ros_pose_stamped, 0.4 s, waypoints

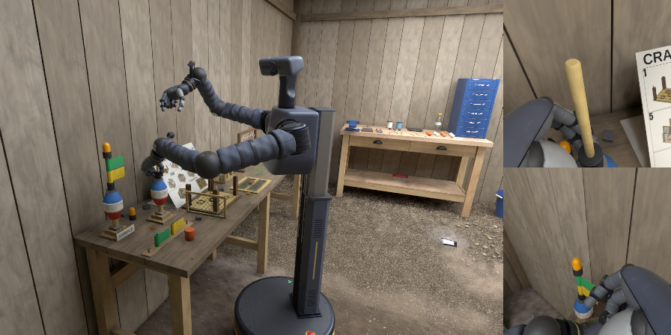R 539 -56 1295, 5 64 -77, 100 -9 0, 33, tips 15 14 124, 15 79 125, 7 44 74, -10 40 66, -21 39 60. L 620 -91 993, -20 -45 -87, -92 39 0, 19, tips 15 -29 124, 23 -62 125, 6 -63 124, -10 -40 60, -21 -40 54. Base. Camera 376 1264 1428, -14 -95 -29, -99 14 2
right_pose: {position: {x: 0.5391, y: -0.0557, z: 1.2947}, orientation: {x: -0.693, y: -0.635, z: -0.251, w: 0.233}}
right_gripper: {position: 0.0329}
right_thumb: {thumb_x: 0.0149, thumb_y: 0.0136, thumb_z: 0.1241}
right_index: {index_x: 0.0153, index_y: 0.0792, index_z: 0.1254}
right_middle: {middle_x: 0.0065, middle_y: 0.0438, middle_z: 0.0742}
right_ring: {ring_x: -0.0097, ring_y: 0.0401, ring_z: 0.0662}
right_little: {little_x: -0.0211, little_y: 0.0388, little_z: 0.0597}
left_pose: {position: {x: 0.6202, y: -0.0907, z: 0.9928}, orientation: {x: 0.533, y: -0.807, z: 0.139, w: 0.215}}
left_gripper: {position: 0.0186}
left_thumb: {thumb_x: 0.0154, thumb_y: -0.0293, thumb_z: 0.1238}
left_index: {index_x: 0.0228, index_y: -0.0625, index_z: 0.1250}
left_middle: {middle_x: 0.0058, middle_y: -0.0633, middle_z: 0.1243}
left_ring: {ring_x: -0.0095, ring_y: -0.0403, ring_z: 0.0599}
left_little: {little_x: -0.0209, little_y: -0.0395, little_z: 0.0541}
base: {forward: 0.0000, left: 0.0000, turn_left: 0.000}

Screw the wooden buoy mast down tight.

right_pose: {position: {x: 0.5394, y: -0.0557, z: 1.2952}, orientation: {x: -0.692, y: -0.635, z: -0.251, w: 0.233}}
right_thumb: {thumb_x: 0.0143, thumb_y: 0.0142, thumb_z: 0.1241}
right_index: {index_x: 0.0153, index_y: 0.0794, index_z: 0.1254}
right_middle: {middle_x: 0.0065, middle_y: 0.0439, middle_z: 0.0740}
right_ring: {ring_x: -0.0097, ring_y: 0.0401, ring_z: 0.0659}
right_little: {little_x: -0.0209, little_y: 0.0388, little_z: 0.0597}
left_pose: {position: {x: 0.6210, y: -0.0916, z: 0.9917}, orientation: {x: 0.346, y: -0.902, z: 0.090, w: 0.243}}
left_gripper: {position: 0.0041}
left_thumb: {thumb_x: 0.0185, thumb_y: -0.0636, thumb_z: 0.1089}
left_index: {index_x: 0.0207, index_y: -0.0457, index_z: 0.1189}
left_middle: {middle_x: 0.0053, middle_y: -0.0470, middle_z: 0.1166}
left_ring: {ring_x: -0.0100, ring_y: -0.0417, ring_z: 0.0567}
left_little: {little_x: -0.0209, little_y: -0.0404, little_z: 0.0525}
